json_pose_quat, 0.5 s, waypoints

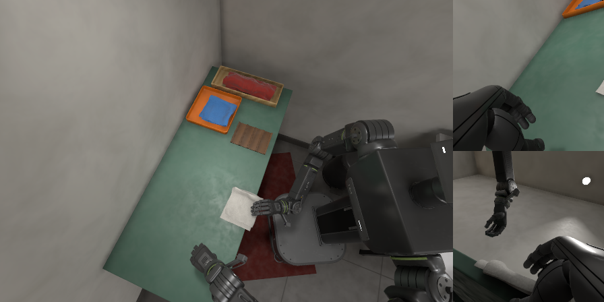R 401 -32 801, 98 10 -17, 17 2 99, 43, tips 13 11 105, 18 66 105, 3 67 105, -10 67 102, -23 69 92. L 592 107 947, 1 0 -100, -72 69 0, 22, tips 13 -22 104, 18 -56 105, 3 -57 105, -10 -57 103, -23 -58 92. Base. Camera 521 89 1783, -2 -39 -92, -100 6 -1
{"right": {"position": [0.401, -0.032, 0.801], "rotation": [0.431, 0.512, 0.569, 0.478], "gripper": 0.043, "thumb": [0.013, 0.011, 0.105], "index": [0.018, 0.066, 0.105], "middle": [0.003, 0.067, 0.105], "ring": [-0.010, 0.067, 0.102], "little": [-0.023, 0.069, 0.092]}, "left": {"position": [0.592, 0.107, 0.947], "rotation": [0.004, -0.392, 0.920, 0.000], "gripper": 0.022, "thumb": [0.013, -0.022, 0.104], "index": [0.018, -0.056, 0.105], "middle": [0.003, -0.057, 0.105], "ring": [-0.010, -0.057, 0.103], "little": [-0.023, -0.058, 0.092]}, "base": [0.000, 0.000, 0.000]}

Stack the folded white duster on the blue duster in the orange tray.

{"right": {"position": [0.397, -0.032, 0.804], "gripper": 0.026, "thumb": [0.013, 0.019, 0.105], "index": [0.018, 0.057, 0.105], "middle": [0.003, 0.057, 0.105], "ring": [-0.010, 0.057, 0.102], "little": [-0.023, 0.061, 0.092]}, "left": {"position": [0.592, 0.106, 0.947], "thumb": [0.013, -0.022, 0.105], "index": [0.017, -0.057, 0.105], "middle": [0.003, -0.056, 0.105], "little": [-0.024, -0.058, 0.093]}}
